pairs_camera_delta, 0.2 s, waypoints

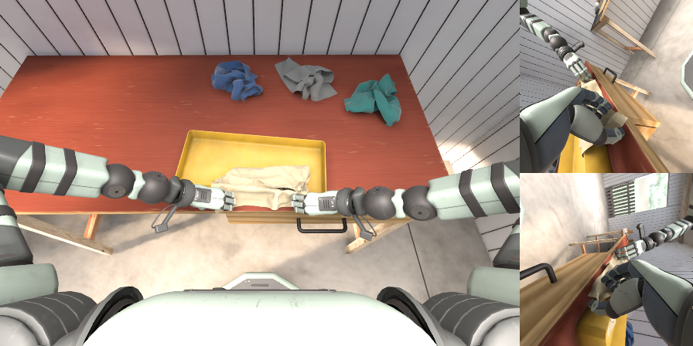R 125 83 680, -21 -2 98, -97 10 -20, 36, tips 13 16 104, 17 63 105, 4 64 105, -11 64 102. L -109 92 684, 14 27 95, -99 0 15, 38, tips 13 -14 104, 18 -65 105, 4 -65 105, -11 -64 102. Base. Head 0 62. Camera 1515, 0 -47 -88

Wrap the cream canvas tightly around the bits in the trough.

R: position x=-6 y=+0 z=+1 rotation rx=+0.0 ry=+0.0 rz=+0.1 grip=+1 thumb thumb_x=+0 thumb_y=+0 thumb_z=+0 index index_x=+0 index_y=+0 index_z=+0 middle middle_x=+0 middle_y=-1 middle_z=+0 ring ring_x=+0 ring_y=+0 ring_z=+0 | L: position x=+2 y=+0 z=+0 grip=+1 thumb thumb_x=+1 thumb_y=-1 thumb_z=+0 index index_x=+0 index_y=+0 index_z=+0 middle middle_x=+0 middle_y=+0 middle_z=+0 ring ring_x=+0 ring_y=+0 ring_z=+0 | base forward=+0 left=+0 turn_left=+0.0 | head pan=+0.1 tilt=-0.1
